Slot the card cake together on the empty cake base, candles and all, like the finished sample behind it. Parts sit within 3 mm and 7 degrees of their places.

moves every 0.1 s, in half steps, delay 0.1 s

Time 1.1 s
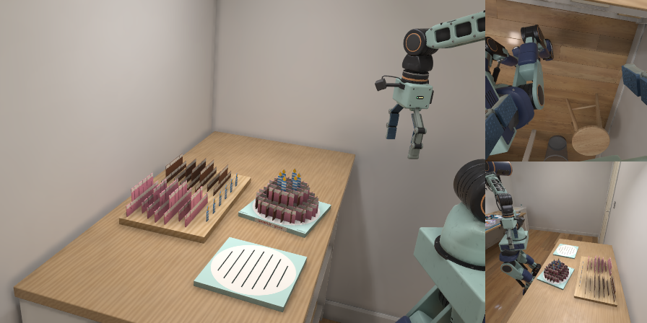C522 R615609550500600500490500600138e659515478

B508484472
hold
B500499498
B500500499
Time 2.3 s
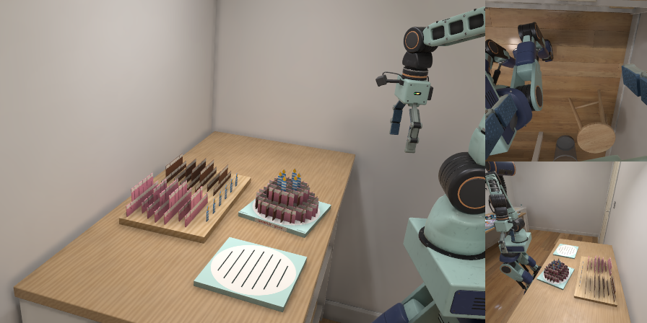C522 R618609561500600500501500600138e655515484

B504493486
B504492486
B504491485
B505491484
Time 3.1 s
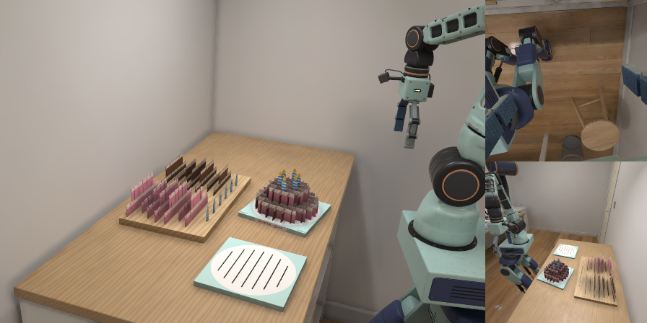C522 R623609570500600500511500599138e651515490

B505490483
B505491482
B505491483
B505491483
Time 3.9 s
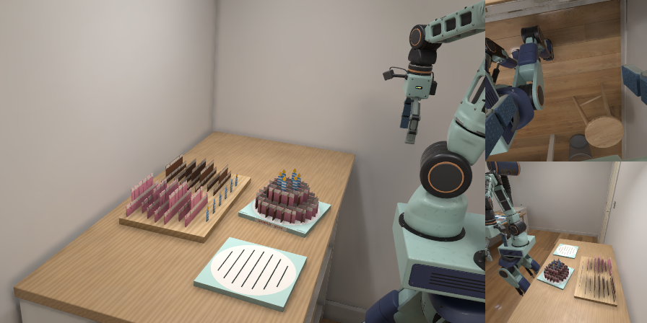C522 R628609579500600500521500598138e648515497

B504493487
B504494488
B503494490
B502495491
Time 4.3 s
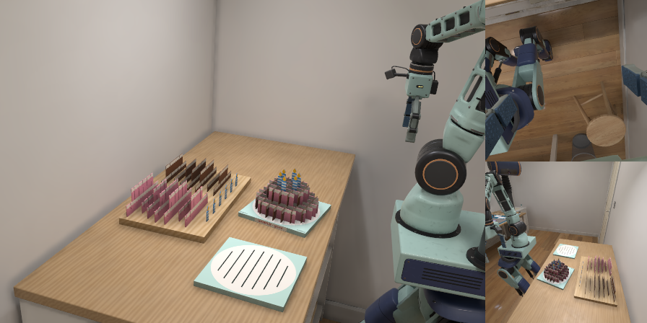C522 R630609582500600500524500597138e647515499

B502496493
B502497494
B502498495
B501498496
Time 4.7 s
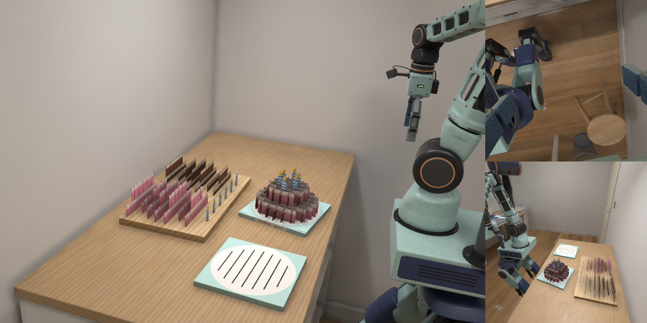C522 R631609584500600500526500596138e647515501

hold
hold
hold
hold
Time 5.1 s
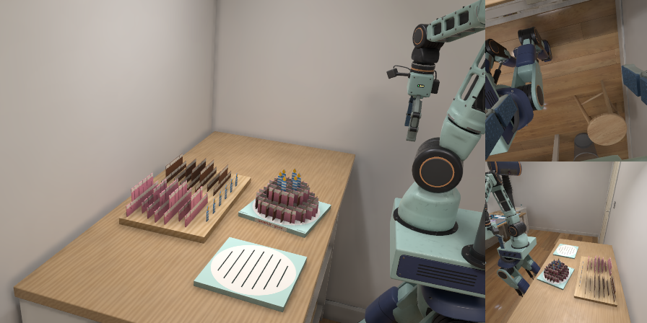C522 R632609584500600500527500596138e647515501

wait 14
R487502499500500500460
R469504499502500501460
R442508500500500503460
R418510500500500506460
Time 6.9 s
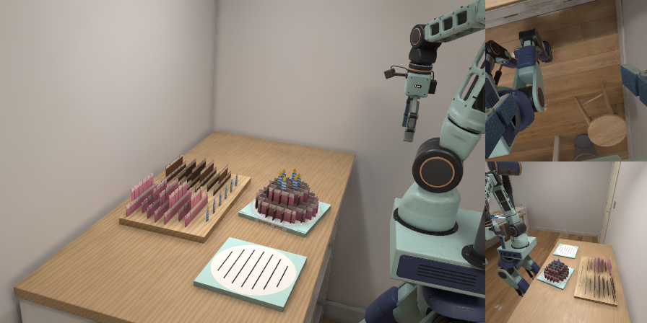C522 R627610584499600500527500596126e645514502

R401514501502500504460
R394514500503500505460
R392514499502502507460
R392514499501502508460
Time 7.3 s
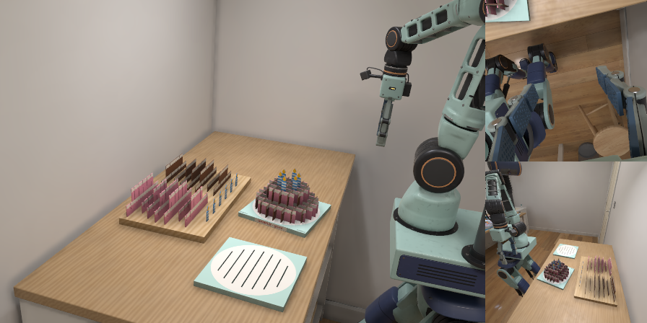C522 R609612584497600501527500596077e639513505

R388514500502500507460
R388514500502500507461
R389514499503500508500
R391514500503500508500
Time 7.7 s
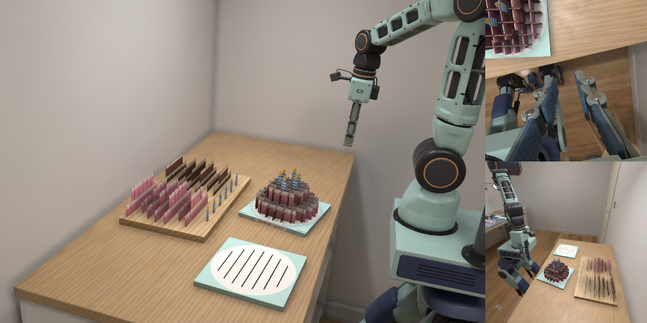C522 R585616584493600502528500596019e626512510

R394514500502500507500
R391514500502500507500
R391514500502500507500
R389514499503500508500
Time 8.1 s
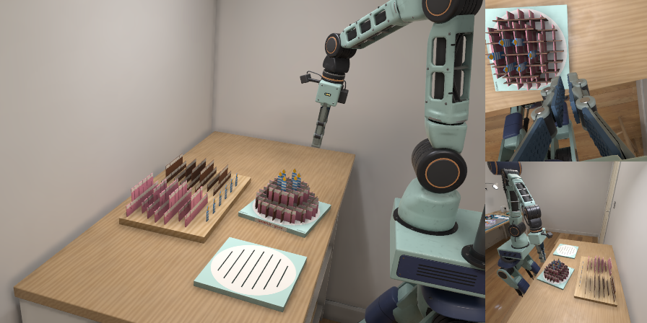C522 R562619583489599503528500596009e611512513

R390514502503500508500
R391512500502500507500
R388512500501500508500e428524503
R391514500502502510500e431526503
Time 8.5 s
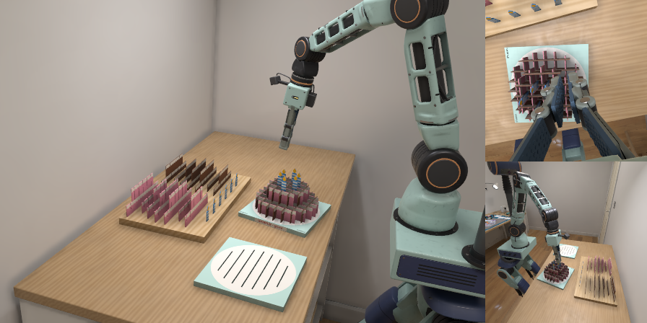C522 R538622583485599504528500596009e594516514

R392514501503502508500
R392512501503500508500
R392512501502500507500
R392512501502500507500
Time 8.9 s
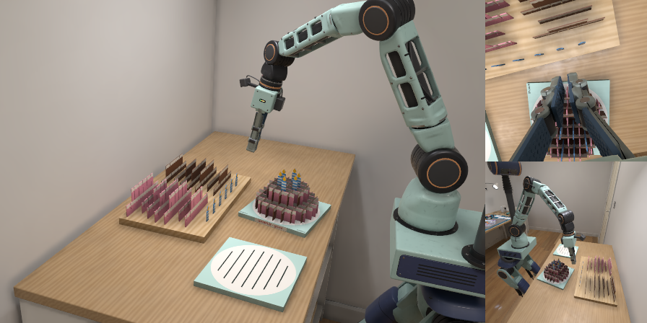C522 R511626582480598506529500596009e576525516

R390514502503500508500
R392514501503500508500
R391512500503502508500
R391514500503502508500e440556508
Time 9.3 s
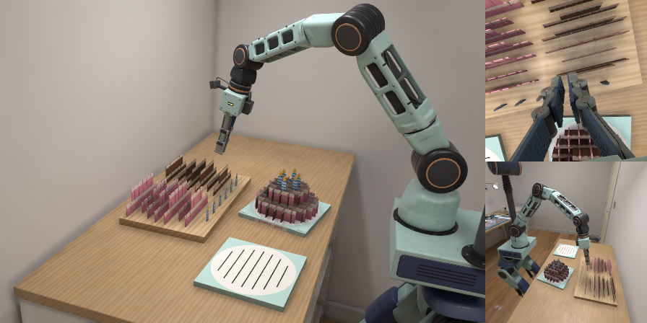C522 R491629582477597507529500596009e566532518

R388514500503500508500e440564511
R391514500502500507500e444568518
R393516504503500508500e448574523
R396520507503500508500
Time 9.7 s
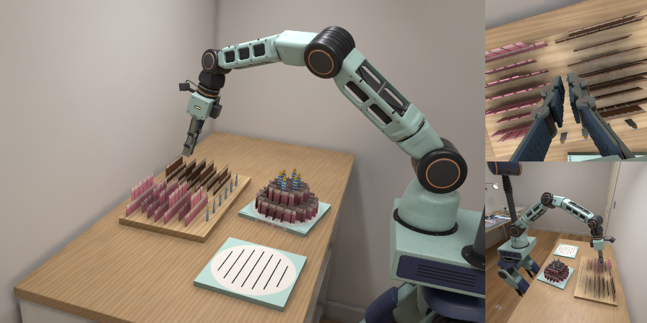C522 R467632582473596508530500595009e552546521

R403526508502500507500
R414530510502500507500
R438528513502500507500
R467520511
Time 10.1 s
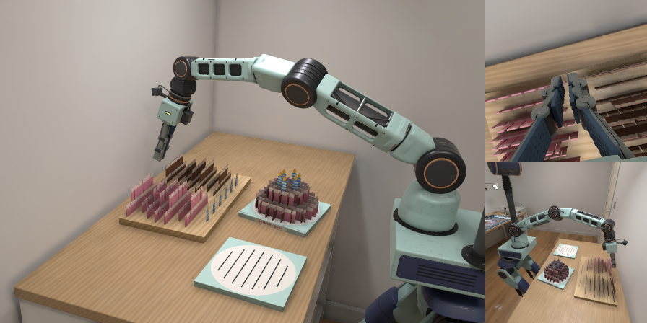C522 R446638583469595509530500595009e542567530

R485508508
hold
hold
hold
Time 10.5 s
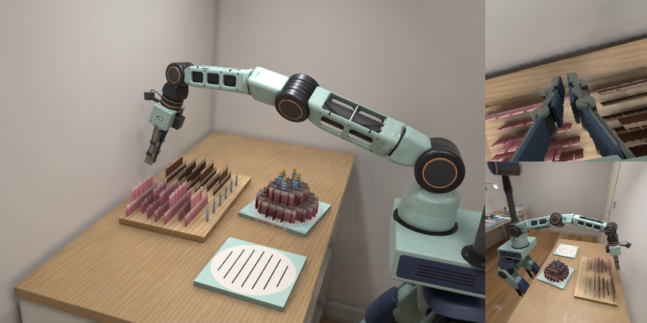C522 R441641584468594510530500595009e541575533

hold
hold
R499508502
R497518503
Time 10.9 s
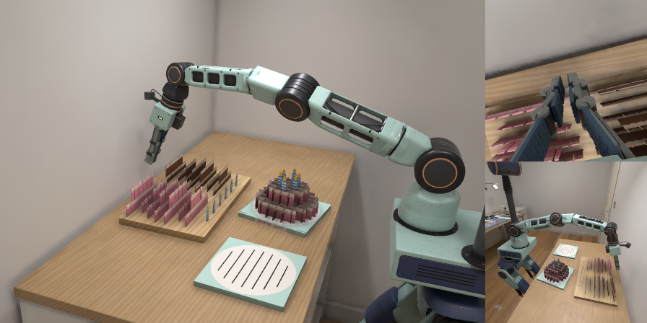C522 R441641584467594510530500595009e541574533

R497534503
R498548506
R497562503502500501500
R497566503
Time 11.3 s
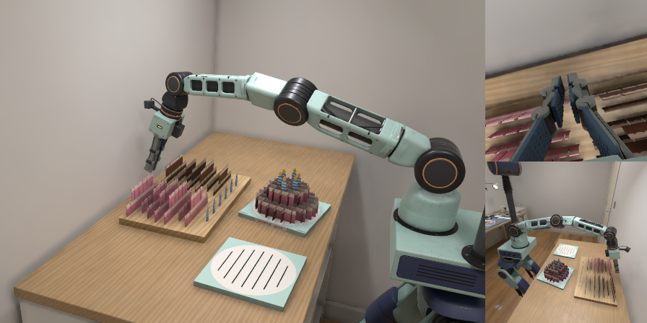C522 R441650585467594510530500595009e540577534

R497562500
R499556502
R499542502
R500524500
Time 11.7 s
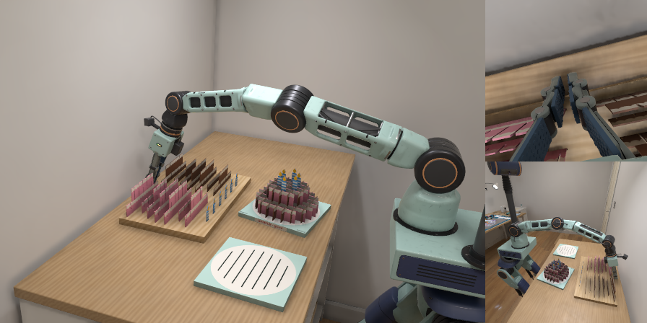C522 R441663585467594510530500595009e538582533

hold
R500502500
hold
hold
R500500500
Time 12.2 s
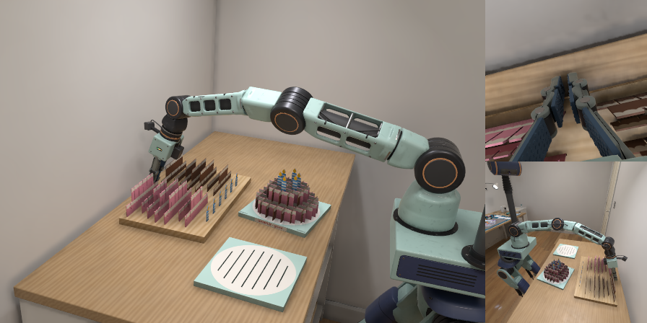C522 R441665585467594510530500595009e538583533

R501500498
R504500498
R508500497
R510500495
R510500495
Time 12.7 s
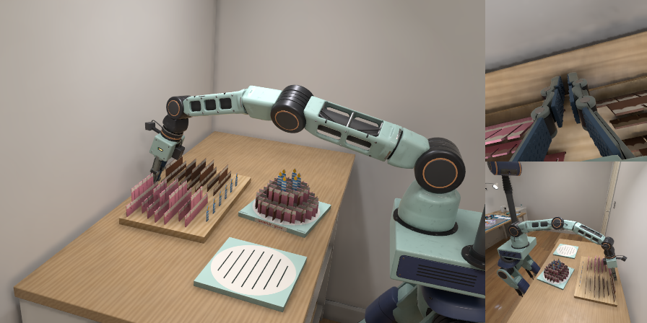C522 R442665585467594510530500595009e538581532

R512500495
R515502495
R518504495
R520504496
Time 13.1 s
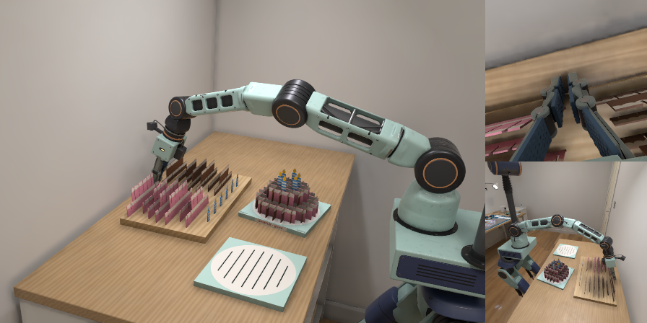C522 R443664584466593511530500595009e539577531

R518504495
R517504496
R518506495498500496500
R521506494
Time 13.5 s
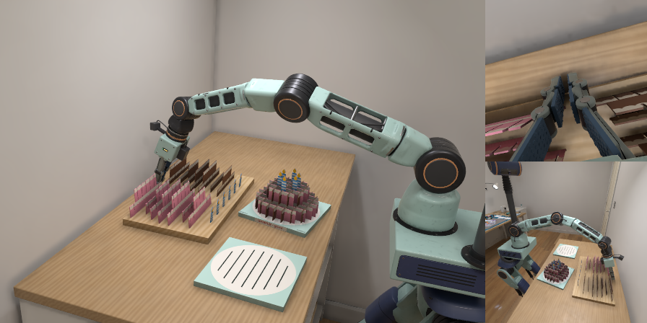C522 R445664584466593511530500595009e539573529

R518506495e499492486
R518506495e499492486
R517506496e502490494
R517508496
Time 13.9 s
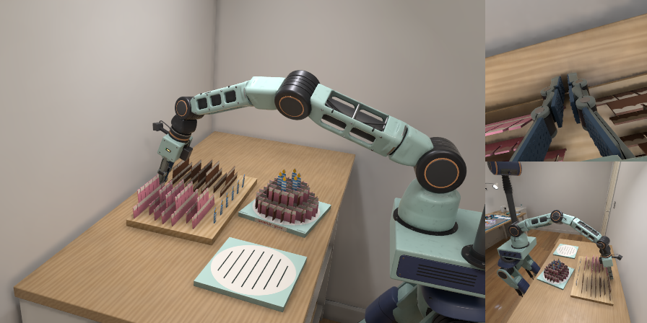C522 R447664583466593511530500595009e540571527

R514508496
hold
R511508496
hold
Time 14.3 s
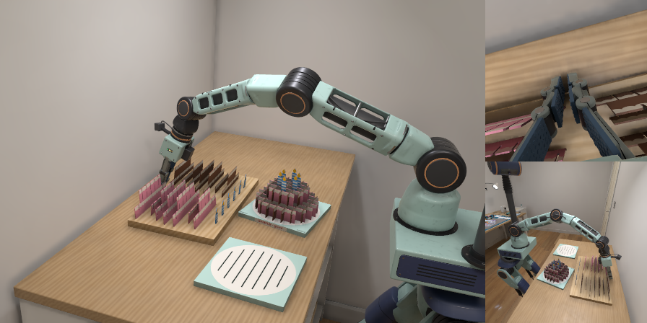C522 R449664582466593511530500595009e540569526

hold
hold
hold
hold
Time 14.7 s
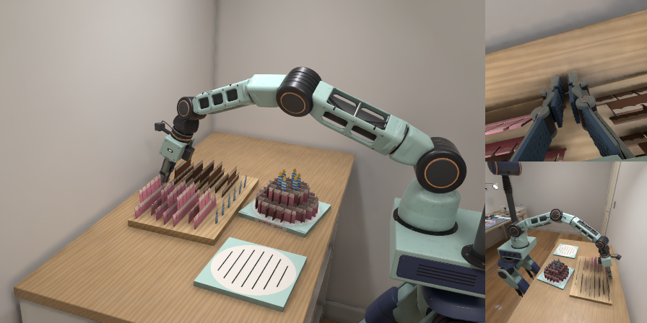C522 R449664582466593511530500595009e540569526

R513508498
R517508496
R517508496
R515508495
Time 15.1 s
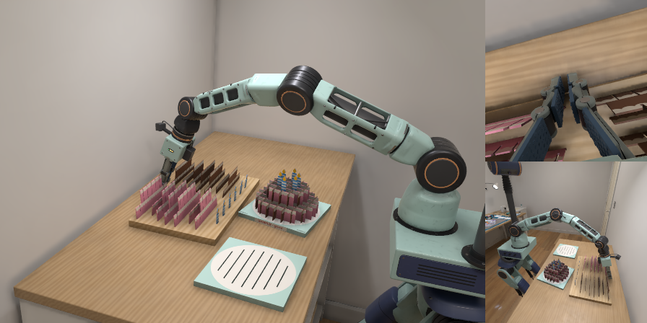C522 R450664582466593511530500595009e540568526

hold
R510508498
R503508500
R497506503
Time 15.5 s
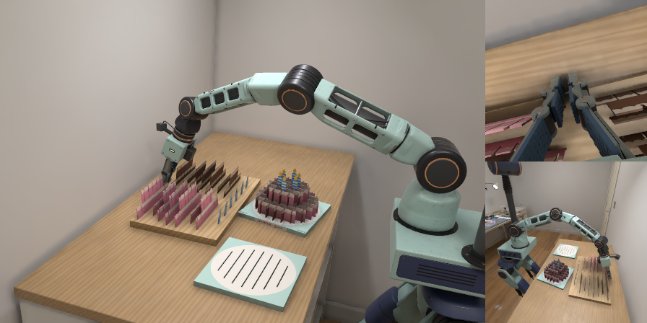C522 R450664582466594511530500595008e541568526

R495502503
R493496505
R495494503
hold
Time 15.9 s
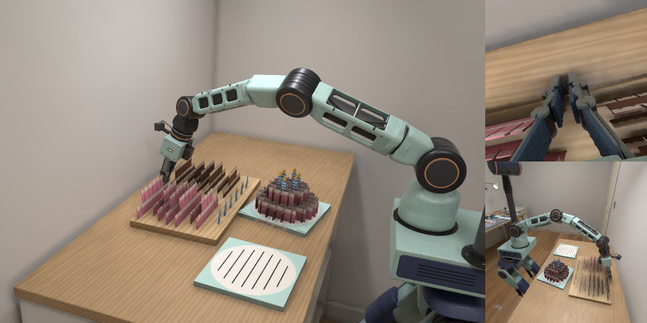C522 R449663582467594510530500595009e540570527

hold
hold
hold
R498498499
R498490499e498492496
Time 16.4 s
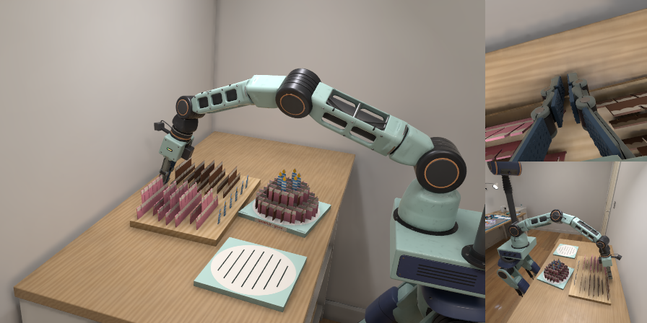C522 R449664583467594510530500595009e540570527

R500476500e498478496
R500462500e500464500
R500450500e503454500
R500448500e501454498
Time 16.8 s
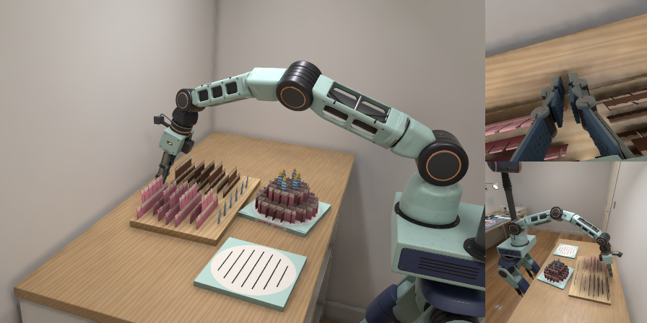C522 R449656582467594510530500595009e540563527

R500456500e500456500
R500460500e500458500
R502460501e500458500
R500458500e500458500
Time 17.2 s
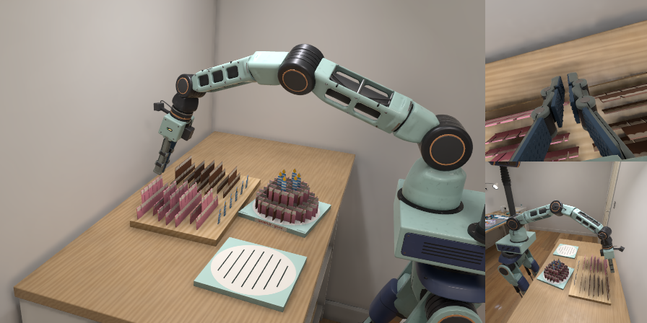C522 R449647582467594510530500595009e540556526

R500464500e499460502
R500480500e499472502
hold
hold
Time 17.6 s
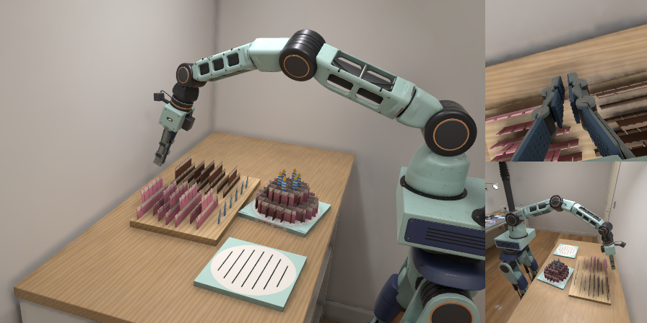C522 R449641582468594510530500595009e540548527

hold
hold
R500498500
R501498498501498498500
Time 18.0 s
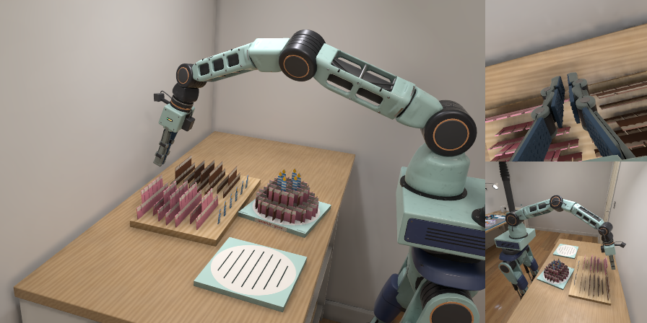C522 R449641582467594510530500595009e540548527

R504498495501494498500
R511496488503486497500
R517492480502478494500
R521490473502470494500
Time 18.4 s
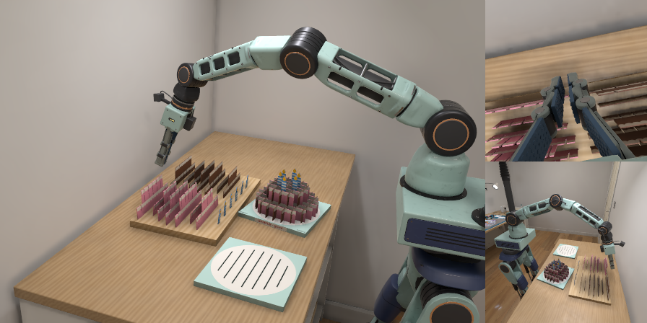C522 R450640581468594509523498597009e540546526

R525490471504466493500
R526490470504464490500
R526490470504464490500
R526492470504464490500
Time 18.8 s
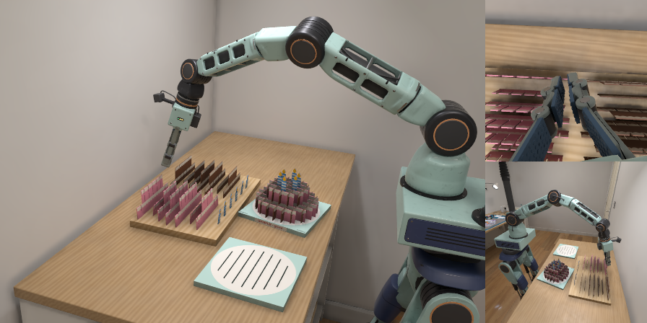C522 R456638574472596504497495600009e543540525

R526492470502464491500
R526494470504464493500
R528496471505464491500
R526498467504464490500
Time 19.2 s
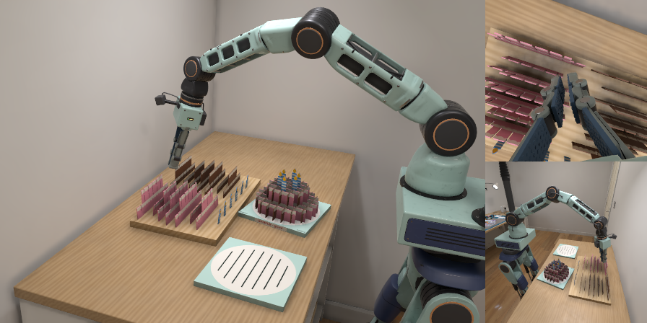C522 R462637567478597500466492594009e546533523

R526500467504462490500
R528500468504462490500
R528502468504464490500
R526504470505464491500
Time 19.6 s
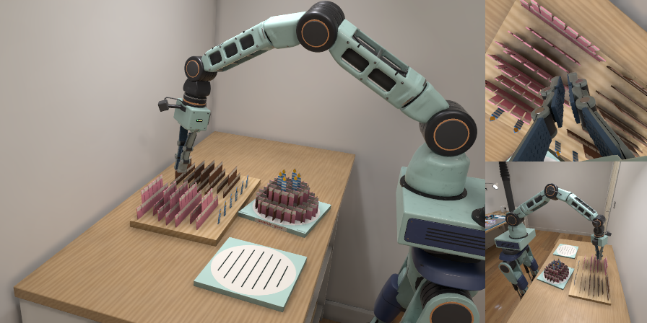C522 R468637561484599498444493582009e547531522

R526504470504464493500e505488483
R528506468502464491500e503490484
R526508470504464490500
R526510470505464491500
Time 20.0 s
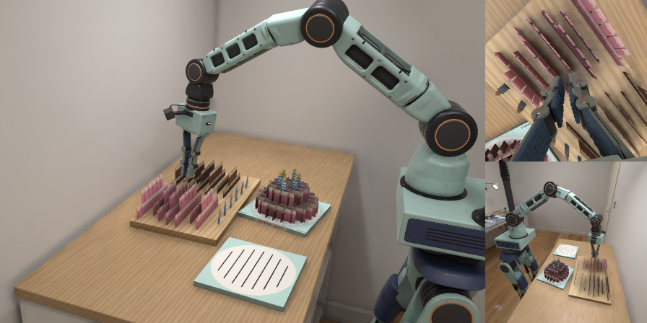C522 R473638554490600497423494564009e549528519

R525510469505464491500
R525510471502466491500
R522508474502468491500
R517506480504474493500
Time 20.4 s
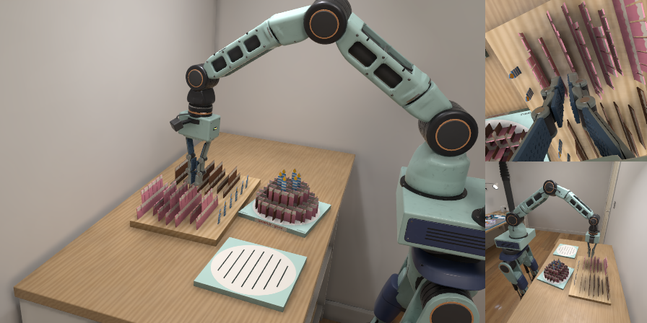C522 R479640548497600499409498541009e550526516

R512504484503482497500
R508504491501490498500
hold
hold
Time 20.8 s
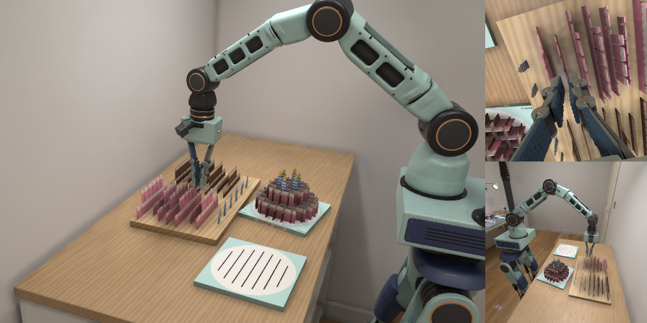C522 R481641545499600500405499530009e551524515

hold
R500508500
R501518498
R501536498
R501550498
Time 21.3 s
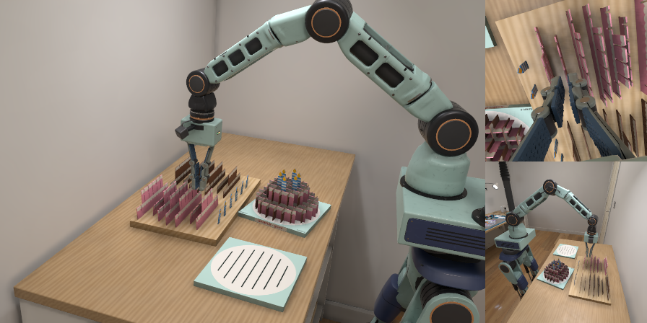C522 R481643545499600500405499530009e550525515

R500556500498502499500
R500554500500502497500
R500540500
R500524497
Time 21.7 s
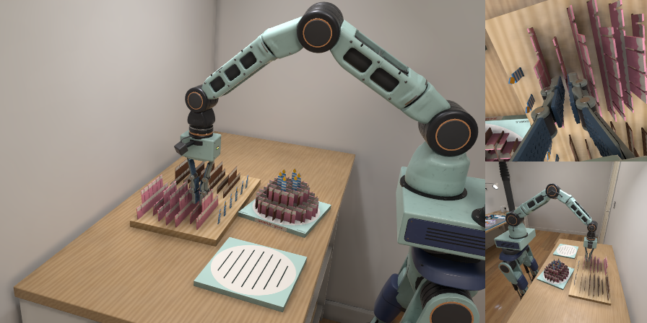C522 R482654545501600500405501531009e546531516

R501510498
hold
hold
R500500500500500500491
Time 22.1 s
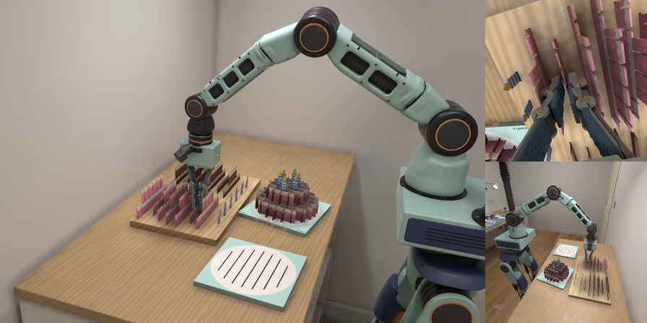C522 R482657545501600500405501531009e545533516

hold
hold
hold
hold
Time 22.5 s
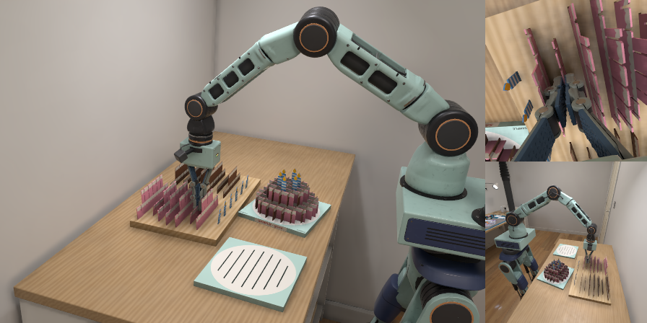C522 R482657545501600500405501531001e545533516

hold
R500486500
R500470500e508484491
R500446500e516472488
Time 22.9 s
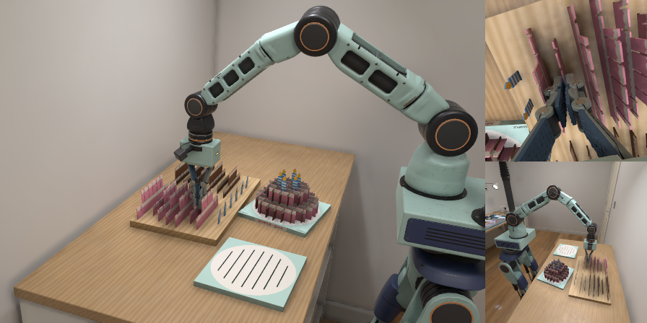C522 R482655545501600500405501531001e545533516

R500424500e525462490
R501406498e530456490
R505404491
R514426459500502500500
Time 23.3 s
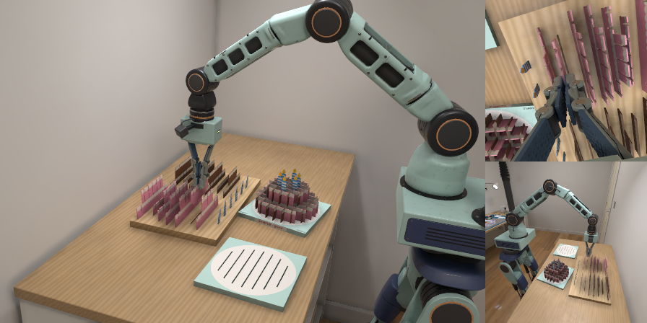C522 R482635544500600500405500531001e552522513

R528456426
R535478406500502500500
R536492401
R537498400498502499500
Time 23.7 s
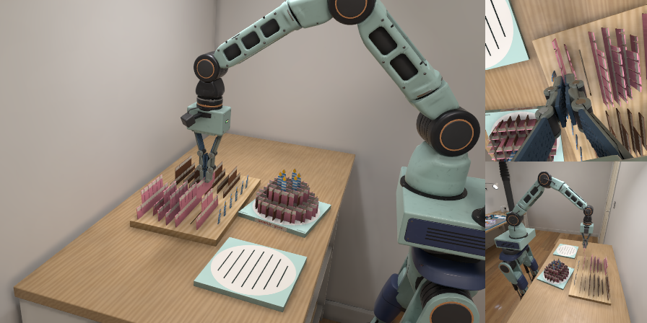C522 R489629526499600500405499532001e561512504

R536500401
R536504401498502499500e528482453
R536514401
R532530409500502500500
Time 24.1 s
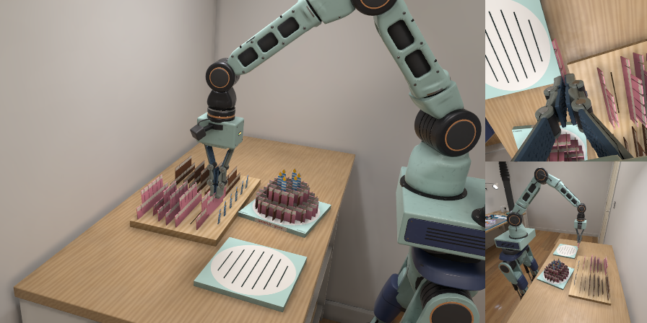C522 R496630507500600500406500533001e566508497

R527548420500502500500
R518566446
R508576473
R505562488497502500500
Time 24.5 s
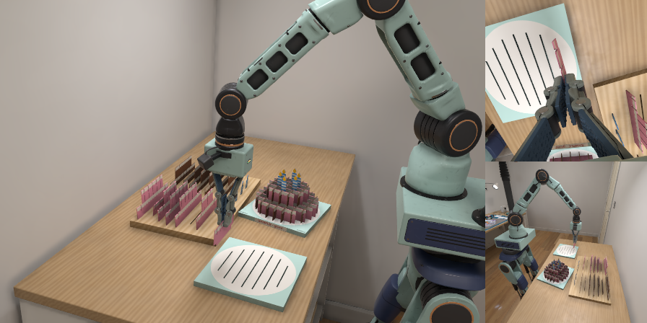C522 R501641493500600501406500534001e566510489

R502538494
R501514498
R500504500
R500500500
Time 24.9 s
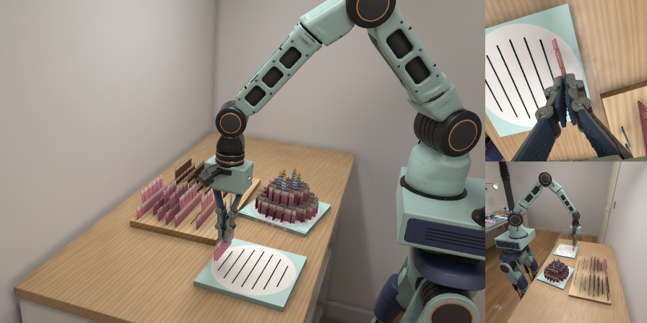C522 R502649492500600500406500535001e562514488

hold
R500502500
R502508501501500498500
R503516503
R505520504
R505520504
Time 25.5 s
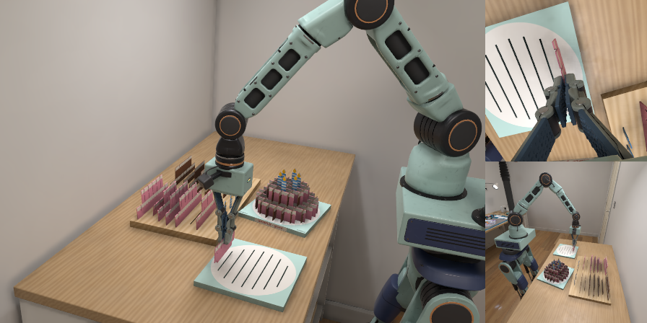C522 R502650492501600500406500535001e561515488

R503512503
R503504500
hold
hold
